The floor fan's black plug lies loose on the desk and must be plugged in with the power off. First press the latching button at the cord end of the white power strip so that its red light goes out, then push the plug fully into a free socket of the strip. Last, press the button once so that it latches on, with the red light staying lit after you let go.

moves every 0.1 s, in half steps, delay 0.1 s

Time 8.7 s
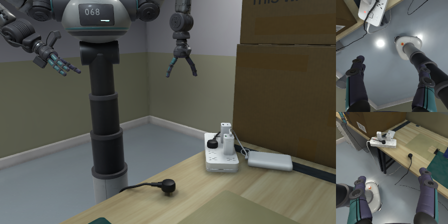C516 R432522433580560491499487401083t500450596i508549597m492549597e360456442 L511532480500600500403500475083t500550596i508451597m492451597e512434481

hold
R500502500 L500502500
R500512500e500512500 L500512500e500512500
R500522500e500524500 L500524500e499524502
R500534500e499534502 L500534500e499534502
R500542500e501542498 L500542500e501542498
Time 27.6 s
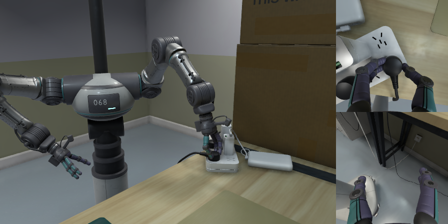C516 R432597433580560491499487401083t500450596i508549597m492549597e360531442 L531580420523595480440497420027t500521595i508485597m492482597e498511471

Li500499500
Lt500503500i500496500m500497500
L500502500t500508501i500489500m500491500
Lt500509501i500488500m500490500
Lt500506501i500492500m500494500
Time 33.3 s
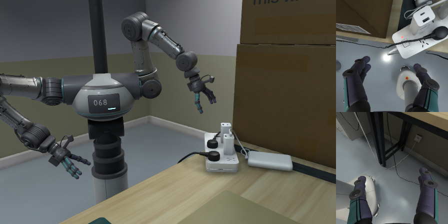C516 R432597433580560491499487401083t500450596i508549597m492549597e360532442 L533560475542591493440522423071t500542596i508460597m492460597e472492496

hold
hold
hold
hold
hold
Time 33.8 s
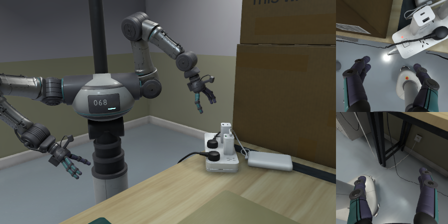C516 R432597433580560491499487401083t500450596i508549597m492549597e360532442 L533560475542591493440522423071t500542596i508460597m492460597e472492496

done
